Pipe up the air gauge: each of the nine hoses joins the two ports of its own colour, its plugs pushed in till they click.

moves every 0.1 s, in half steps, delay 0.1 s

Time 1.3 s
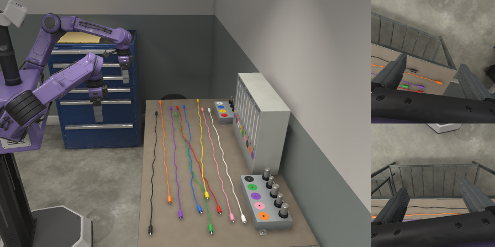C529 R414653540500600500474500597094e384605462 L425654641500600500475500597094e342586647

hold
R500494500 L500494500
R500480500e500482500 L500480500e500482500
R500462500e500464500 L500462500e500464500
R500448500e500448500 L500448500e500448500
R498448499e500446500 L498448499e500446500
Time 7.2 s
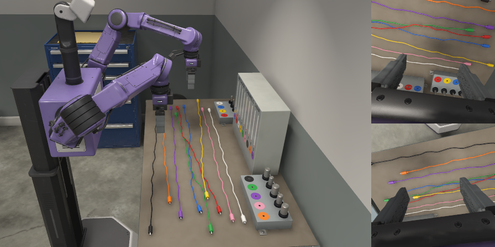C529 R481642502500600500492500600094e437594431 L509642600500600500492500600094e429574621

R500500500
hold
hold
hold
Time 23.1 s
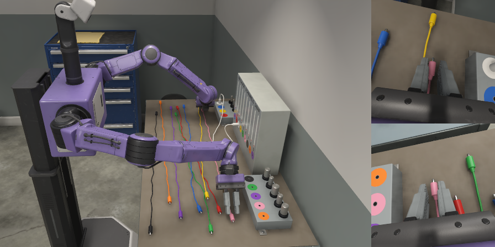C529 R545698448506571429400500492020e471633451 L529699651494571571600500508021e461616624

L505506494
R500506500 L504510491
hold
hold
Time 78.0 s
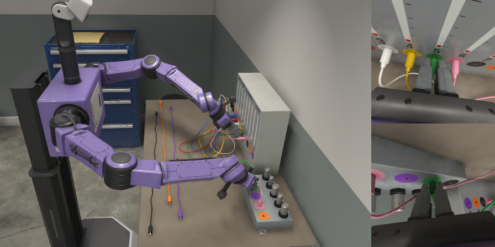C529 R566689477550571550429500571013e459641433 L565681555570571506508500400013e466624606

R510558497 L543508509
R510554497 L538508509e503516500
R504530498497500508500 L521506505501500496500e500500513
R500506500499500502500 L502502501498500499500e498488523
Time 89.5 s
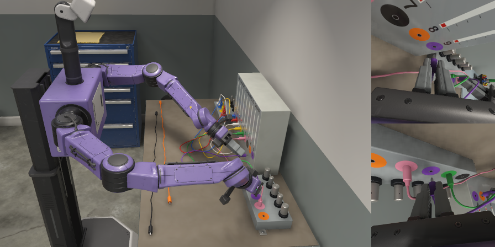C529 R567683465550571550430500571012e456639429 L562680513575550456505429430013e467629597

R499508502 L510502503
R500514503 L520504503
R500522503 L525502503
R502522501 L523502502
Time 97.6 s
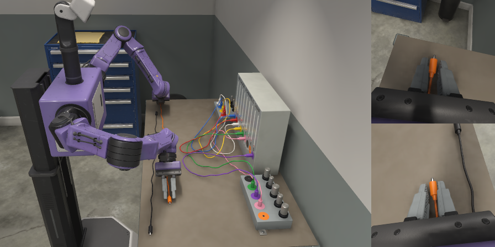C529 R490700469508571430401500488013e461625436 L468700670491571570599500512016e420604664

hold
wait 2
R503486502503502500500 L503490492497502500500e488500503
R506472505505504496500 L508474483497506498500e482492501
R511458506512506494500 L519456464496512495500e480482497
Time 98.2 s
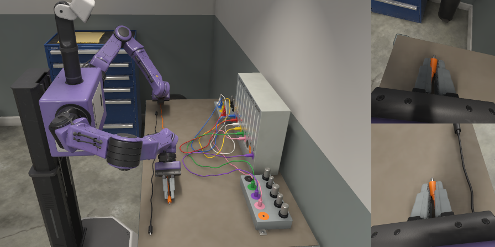C529 R490700469508571430401500488012e461625436 L468700670491571570599500512013e420604664

R513456502517510490500 L526446445495518494500e489474492
R520458497524514491500 L542446419492524491500e501474486
R528462493528516489500 L554448403491528488500e511474481
R536468492531518485500 L562458389490532487500e525478473
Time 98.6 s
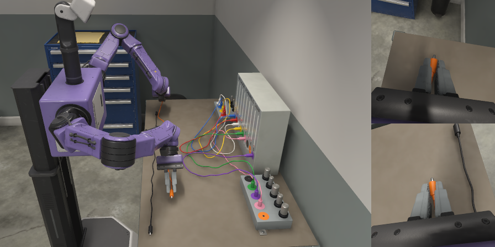C529 R493692469508577437400506494012e456622432 L472691662501573568600497502013e417600663

R541470488531518485500 L566462384490534487500e533478469
R544472485531518485500 L567468380488534486500e541480465
R549472481531518485500 L569472380488534486500e546482462
R554476478532518484500 L571476378488534486500e549486461
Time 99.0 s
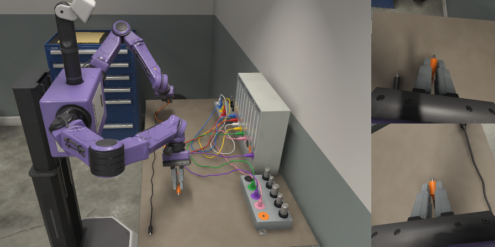C529 R499687468508587452401514507012e450624425 L483684642520576562598489483013e423596657

R559478474532516484500 L572478379487534488500e548492459
R560480472534516485500 L572480376487534488500e549496457
R561480471531518485500 L572482376488534486500e551498455
R565482469531518485500 L572484376488534486500e552502454
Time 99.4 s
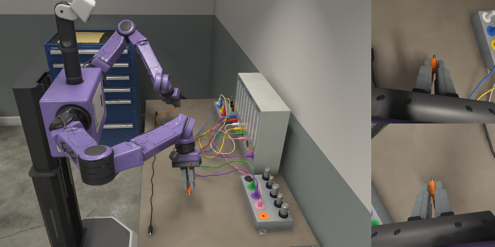C529 R509683463512594469404520521012e444627420 L496680620537578551591480465013e432594649

R568482468531518485500 L572484376488534486500e549506454
R571486468532518484500 L572486376488534486500e549512454
R571486468532518484500 L573486375488534486500e547516453
R571488468532518484500 L575488376488534486500e549520451
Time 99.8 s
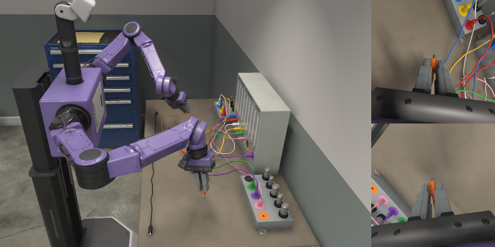C529 R521679458518597486409522536012e442628419 L509677598552577536580470449013e441594640

R571492468532518484500 L575490376488534486500e547524453
R573492469532518484500 L575492379488534486500e546528452
R573494469532518484500 L575492379488534486500e546532452
R571496471532516484500 L576494377488534486500e544536451
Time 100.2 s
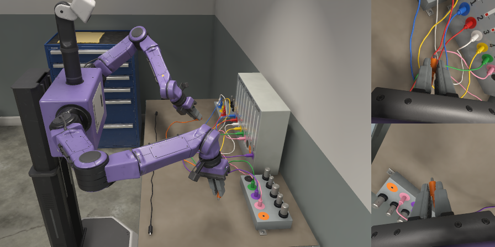C529 R534678452526596502416522550012e442629419 L521675576564575520566461436013e450598631

R570498472532518484500 L576496377488534486500e544540448
R568500476532518487500 L578498378488534486500e540544445
R567502477532518487500 L580500382488534486500e539550444
R564504480531518485500 L581504384486534485500e536554442
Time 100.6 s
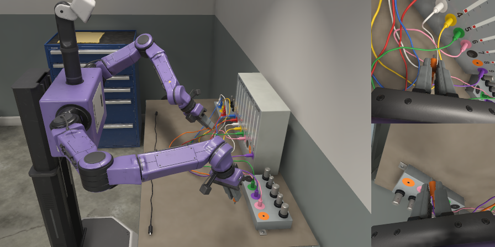C529 R547677446536592517424518563012e445631420 L535674554571570501549452427013e457604621

R563508482532518484500 L583508388488534483500e534560441
R560510487532518484500 L581512398488534483500e530564443
R557512487532518484500 L577518413489534484500e524562448
R553518492531518485500 L568522436488532486500e517560463
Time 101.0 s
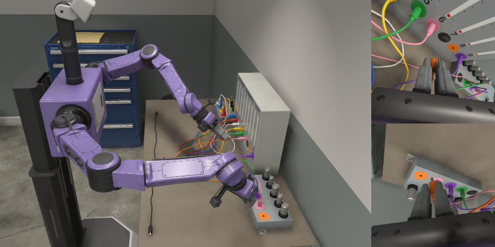C529 R558678443546583530433511574012e449634423 L549676534575564481529443423013e464614610

R548518496527516487500 L557522457490528487500e513554475
R537520500523512489500 L541520478493522490500
R528514503516508492500 L530516490494516491500
R516510502 L517512498496510495500
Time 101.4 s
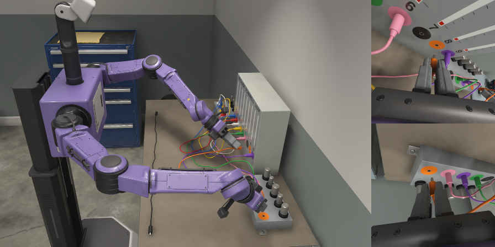C529 R567681441556573539441502581012e453638426 L559679524574557464511437423013e466624605

hold
R500502500500502500500
hold
hold
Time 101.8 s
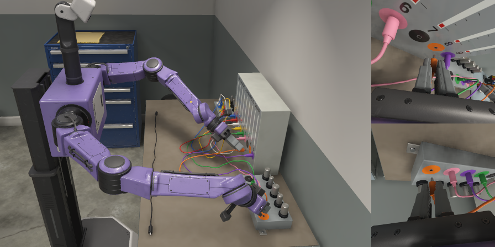C529 R569683442558571540443500582012e454639427 L562681523574554460506435424013e467626604

hold
R498506499 L509498502
R498512499502498501500 L516496502501500498500
R498520499 L522496501
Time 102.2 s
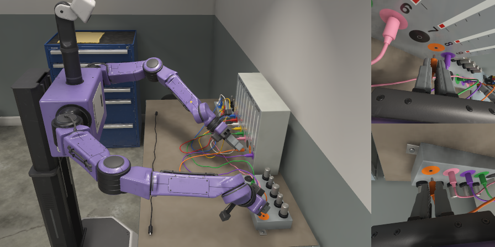C529 R569683442558571540443500582012e454639427 L562681524574554460506435424013e467626604

R500520500 L522498501
R502524501499500502500 L523502502500498500500
R503526500 L524502505501498498500
R506530499498500503500 L525504506
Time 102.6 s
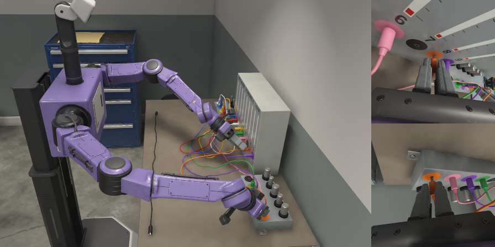C529 R569686441557571541443499582012e454640428 L566681524574554461506436424013e467627601

R507538498498500506500 L532506507501496498500
R508542499 L537508507
R510548497496498509500 L542510507501494496500
R510556497 L548510509
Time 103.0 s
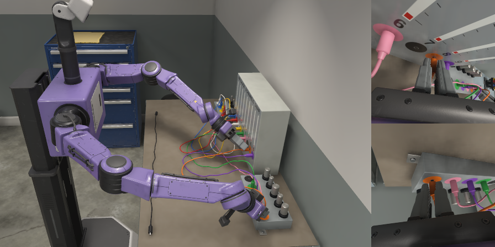C529 R569688441558570541443500582012e456641429 L567681524574555461507436423013e467629599

R511556496494498511500 L550512510
R511556496 L547512510
R511552496494500511500 L543510509
R505530496498500506500 L524506505501496498500
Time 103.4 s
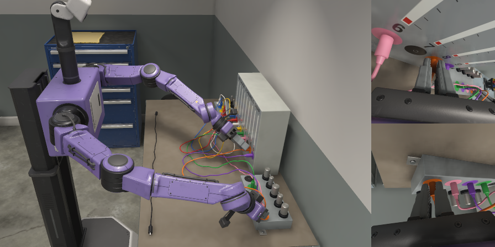C529 R569689442558571541442500582013e458642431 L568681524574554460506436424013e467632596

R501506498499502502500 L504502501500498500500e500482520
R498500499 L500500500
hold
R500500500500500500500
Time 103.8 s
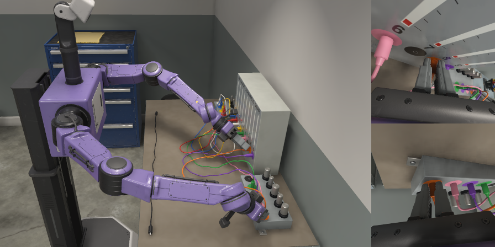C529 R569689442558571541443499582012e455641428 L568681524574554461506436424013e467629599

hold
hold
hold
R500500500500500500510 L500500503500500500510
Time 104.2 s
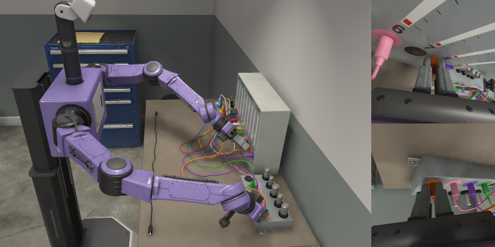C529 R569689442558571541443499582012e454641428 L568681524574554461506436424013e467629600

R500498500500500500508 L500500503500500500508
hold
L498500499
hold
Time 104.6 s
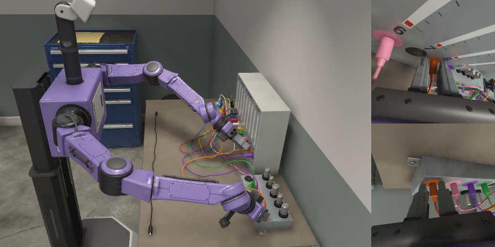C529 R569689442558571541443499582020e454641428 L568681524574554461506436424021e467629600

hold
R500496500 L497498500
R494488498 L491490506
R486476492 L483480512
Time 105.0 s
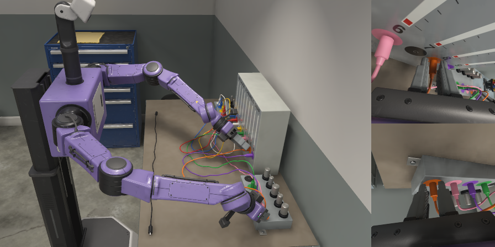C529 R569689441558571541443499582020e454641428 L568681524574554461506436424021e467629600

R472460487496498502500 L468468523502496501500
R461446486492496504500 L452460531503494502500
R448438486485492506500e459476465 L438458546506486505500
R435442487478488509500 L430462558508480509500
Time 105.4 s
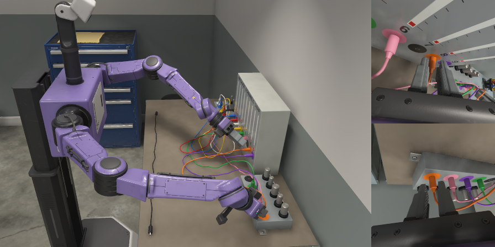C529 R565683440557572540442500581020e450638424 L563676527575555462508436423021e466622606

R427450491472484514500 L423468567509474512500e474436555
R419460495468482516500 L416474572512470514500e470438550
R416470500466482519500 L410480581512466514500
R412478504464480518500 L407486585514466515500
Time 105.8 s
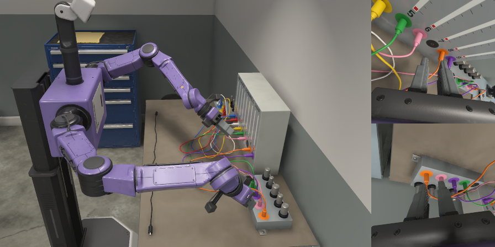C529 R553674438548581533435508576020e443633419 L550670538576560476522441422021e461611616

R408484509464480518500 L405490591514466515500
R406492513464480518500 L403496595514466515500e457444535
R405498514464480518500 L400500598514464515500e454448535
R404502516466480519500 L397504598514464515500e453452533
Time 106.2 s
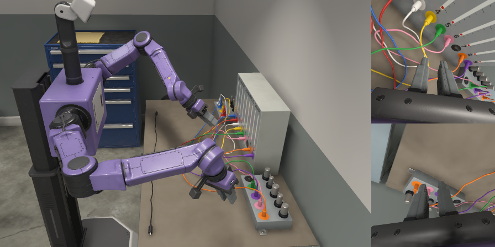C529 R537670439537591519426517565020e435631415 L534667554574567496542449425021e454599624

R402506517466480519500 L398508601514464515500e451454529
R401508519463480520500 L397512603515466516500e451458529
R401512519463480520500 L397514603515466516500e451462526
R403514520463480520500 L397516603515466516500e452464524
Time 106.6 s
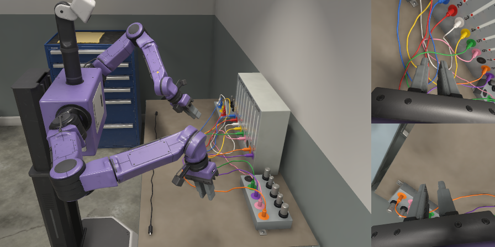C529 R520671441525597502417521551020e428632412 L516668571567573516561459432021e445591630

R406516520466482519500 L399520602514464515500e453468520
R409518519466482519500 L401522601514464515500e456472519
R414520516466482519500 L403526600514464515500e458478516
R418522514463480520500 L406528597514464515500e463480513
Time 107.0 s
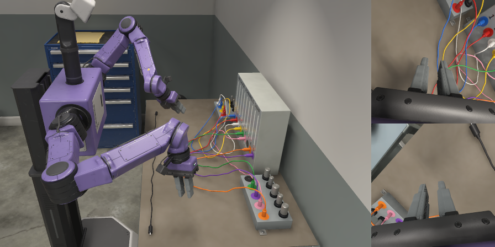C529 R503674445516597483410522537020e424633411 L498671589555576534577470443021e436586635

R420524510463480520500 L410530595514464515500e470484507
R425526507463480520500 L415532591514464515500e476486505
R432528502465480521500 L423534587514464515500e487492500
R438532499466480519500 L429538582515464516500e496496495
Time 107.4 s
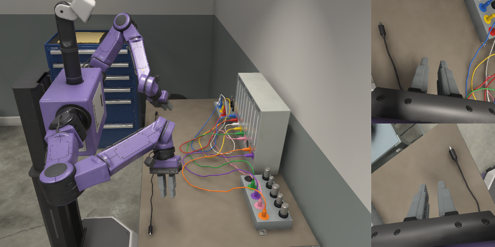C529 R489678447509592463404518521020e423634410 L482676606540577550589480459021e430583637

R448534493466482519500 L437540575515466516500e508500489
R457538488464482518500 L443542570514466515500e518504486
R467542481464482518500 L454544563513466512500e529508481
R475546477468482516500 L464546555513468512500e537516480
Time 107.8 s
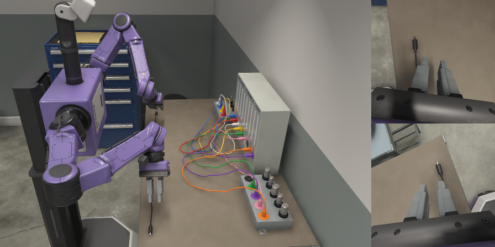C529 R479683446505583444401510507020e424635411 L470683619521575563597492477021e430582637

R487542478475486514500 L477542541512474511500
R493534480480490510500 L487534528508480509500
R498520489488494506500
L497508508
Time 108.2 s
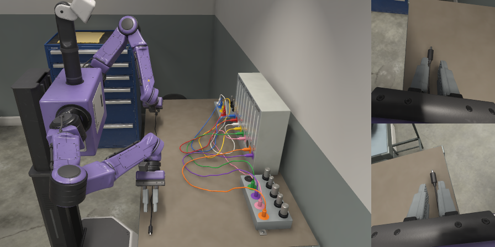C529 R476691442504573431400501496020e427636411 L465691627505571570600499494021e437585633

hold
hold
hold
R501512478 L500512517
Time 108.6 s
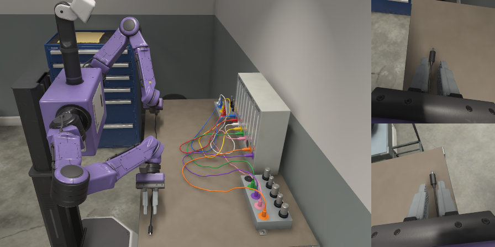C529 R476692441504571430400500495020e428636412 L465692628503570571600500496021e438586633

R503524460500502500500 L501526536499498502500
R502532454 L499534542
R503532465 L501534533
R503530480 L500530520e514522515
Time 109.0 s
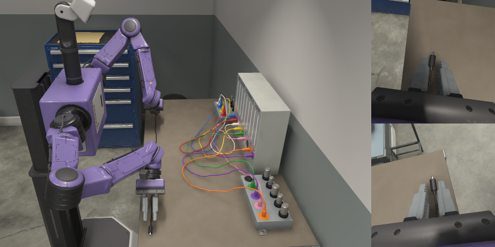C529 R476695436503571430400500496020e424638410 L465695633502571571600500497021e438588636

R501526488 L500526510
R500518497 L498518503
L499508502
hold
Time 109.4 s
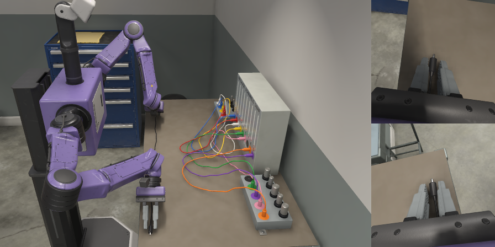C529 R476700433503571430400500496020e423638410 L465700636502571571600500497020e441591638

hold
R500502500500500500480 L500504500500498500479
hold
hold
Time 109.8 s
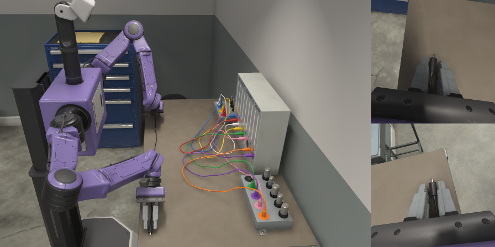C529 R476700433503571429400500496013e423638410 L465700636502571571600500497016e441591637

L500504500499500502500
hold
hold
R504486505503502500500 L504488495497502500500
R506470512507504498500 L507472488498504499500
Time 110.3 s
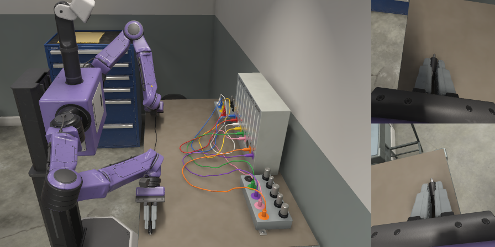C529 R476700433503571429400500496012e423638410 L465700636502570571600500497013e441591637

R515450521515508494500 L515456476497512498500
R521440528522510491500 L521448465498518496500e471474499
R534436538531512488500 L531448455496524495500
R547436545535514486500 L539448447496528495500
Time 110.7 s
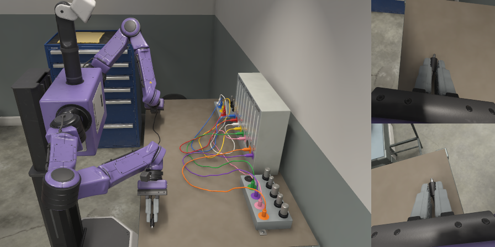C529 R478693436503576435400503500012e422637410 L467694632507572569600499491013e437587637

R559436548539516484500 L548452441494530495500
R566436552539518484500 L554454433494530495500e490488493
R574436555539518484500 L559456427495530494500e500494490
R580436557539518484500 L564458420495530494500
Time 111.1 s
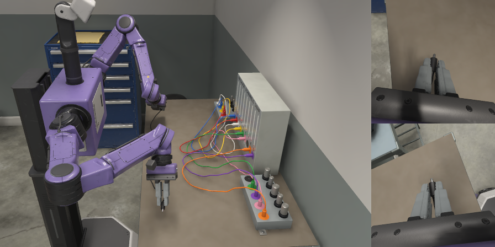C529 R488682444505588453401511511012e426634411 L475685622521573565596495474013e433584636

R588438560539516484500 L570460415493532492500
R592442561540516483500 L576464412492532494500
R596446561540516483500 L579468407493532492500e529508474
R600450564540516483500e553486529 L581472404495530494500e536514472
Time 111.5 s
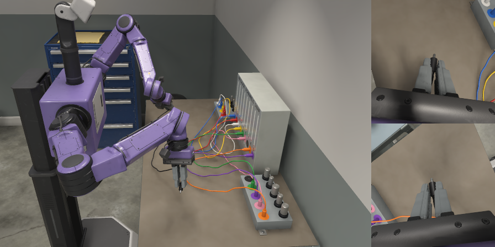C529 R503670455509596475404515525012e435629415 L487677607535574557590491457013e435583632

R602454563540516483500e553490532 L584474400493532492500e540518470
R602462563540516483500e552496534 L587478400492532494500e539520467
R602468561540518483500e548496533 L587480400492532494500e542524467
R600476559540518483500e545502533 L588484398493532492500e545530463
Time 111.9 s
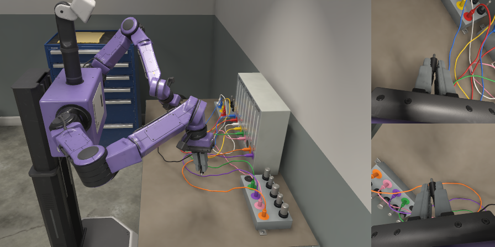C529 R520662466517599498409517538012e444626420 L501673590548575546579486441013e442586626

R598488555539518481500e540508530 L588488398493532492500e545534463
R595498553539516481500e537514527 L589492399493532492500e543538462
R590512549538518483500e531520523 L590496402493532492500e543542462
R584524548539518484500 L587500406493532492500e542546464
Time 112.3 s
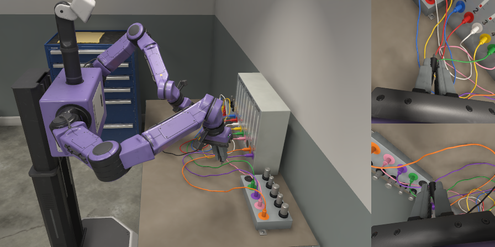C529 R538658477527594519416514552012e452627426 L517670572558574534566481428013e450591619

R578542543540518483500 L585504409493532492500e539548464
R573556536540518483500 L584508413493532492500e538552466
R561578528538516483500 L584510418493532492500e535554466
R551590523534516485500 L580514422493532492500e531554468
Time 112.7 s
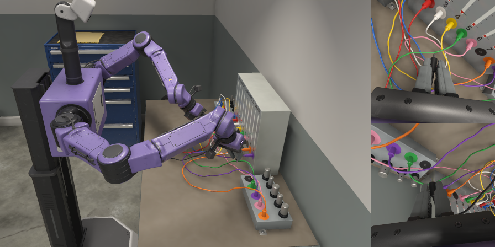C529 R552664485539584537423508563012e456632429 L532670555566573519551476417013e457600612

R535592516527512487500 L575518429493532492500e529556471
R523582509520510490500 L572520436493532492500
R512564504512506494500 L568524446493532492500
R507548500507504498500 L565526453493532492500
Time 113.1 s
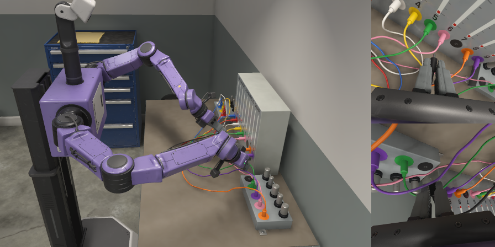C529 R560678489549573548429501570012e456640429 L546673542570571504533472410013e462609607

R510528500 L557530463493530492500
R516516502 L552530474495528494500
R520508503500500500500 L541528485495522494500
R520504503 L530522493496516495500
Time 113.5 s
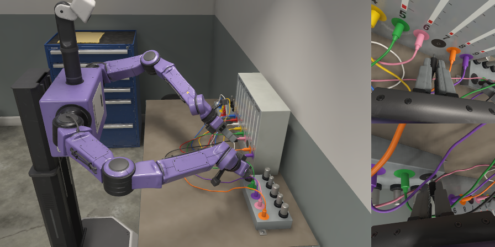C529 R562685489550571550430500571012e457643430 L557678534572568488515467407013e465618603

R513500502
R507498500
hold
hold
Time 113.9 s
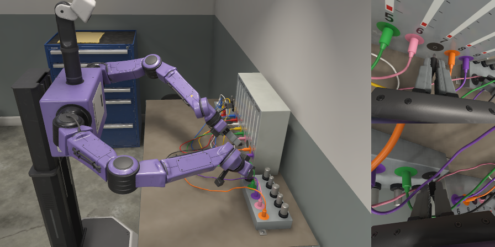C529 R565685489550571550430500571012e459643433 L560681534573566482508466406013e466622603

hold
R500502500 L509500502e503514500
R500506500 L516500505500502503500e504520498
R500510500 L522502504e502516491
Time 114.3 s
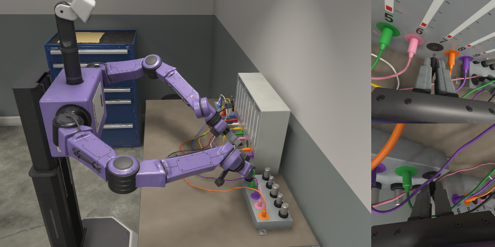C529 R565685489550571550430500571012e459643433 L561680533573566482508466406013e466622603

R502512501 L522502504e501512488
R502518501 L523502502500500497500e502514487
R503522500499500502500 L524502505500498497500
R504530498498500503500 L528504506
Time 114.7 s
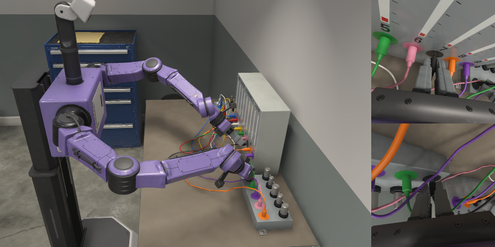C529 R565687489550571550430500571012e459644433 L565681534572567481507466406013e466625602

R507538498495500506500 L534506508
R508542496 L538506509501496496500
R510548497494498508500 L543508509
R511556496 L547510510502496494500
